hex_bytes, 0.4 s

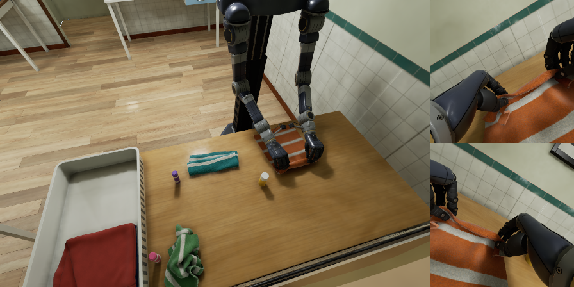R 354 884 504, 34 81 -47, 21 -56 -80, 3, tips 18 38 124, 22 57 126, 4 54 126, -12 49 122, -27 51 110. L 493 883 539, -7 81 -58, -21 56 80, 1, tips 14 -38 125, 21 -54 127, 5 -54 127, -12 -48 122, -28 -49 109. Base. Camera 1733, -1 80 59, 100 1 0

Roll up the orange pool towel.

7FD80480B800800800FFF8008008008008008008008008008008008008008008007FE7FC80C800800800FFF800800800800800800800800800800800800800800800800800800
